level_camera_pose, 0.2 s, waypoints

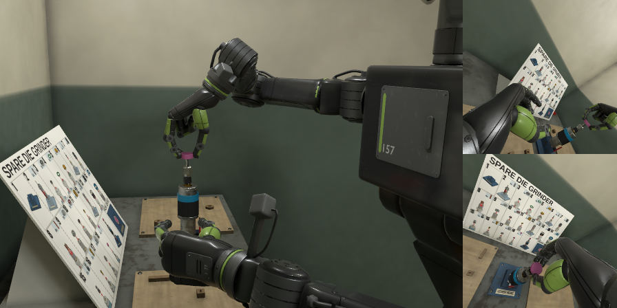R -90 187 903, 1 100 -1, -100 1 7, 19, tips 14 28 124, 24 63 125, 6 62 125, -10 42 56, -22 42 51. L -69 253 655, -15 0 99, 99 0 15, 25, tips 15 -19 124, 15 -74 125, 7 -43 74, -10 -40 66, -21 -39 59. Base. Camera 415, 0 20 98, 100 -2 0
R477547476501600499400501507019t500500500i500500500m500500500r500500500l500500500 L483563414485500599599500515025t500500500i500500500m500500500r500500500l500500500 B500500500

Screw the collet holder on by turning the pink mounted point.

R478548476501600500400501509024t500497500i500503500m500503500r500500501 L483563414485500599599500515024t500501500i500499500
